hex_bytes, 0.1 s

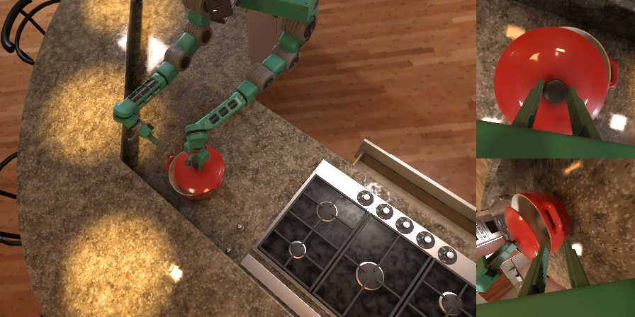R -559 1399 604, 55 71 -44, -56 70 44, 27. L -373 1378 488, -22 94 -26, -77 0 64, 40. Base. Camera 2470, -12 93 35, 99 13 0

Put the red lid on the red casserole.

800800800800800800BD684784F83C7F17FB801FD7800800800
